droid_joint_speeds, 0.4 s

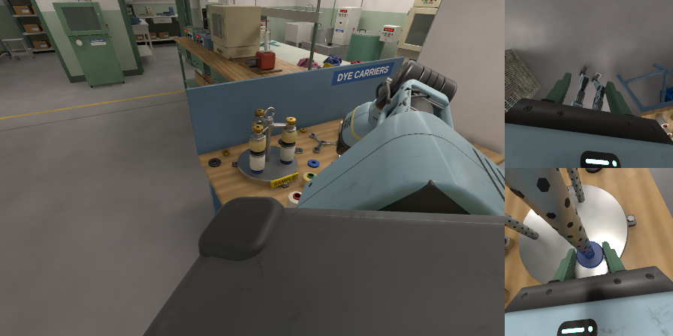R joints 52 104 -101 71 -109 42 126, 0 -887 50, -45 -55 -70, -78 63 0, 48. L joints 125 56 -81 120 -73 104 -96, 398 253 317, 0 1 -100, 31 -95 0, 64. Torso joints 450. Base. Head -66 38. Camera 123 -78 578, 32 -72 -61, -91 -41 0

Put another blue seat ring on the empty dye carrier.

[0.00, 0.00, 0.00, 0.00, 0.00, 0.02, 0.02, 0.42, 0.00, 0.00, 0.00, 0.00, 0.00, 0.00, 0.00, 0.42, 0.000, 0.000, 0.000, 0.000, 0.00, 0.00]
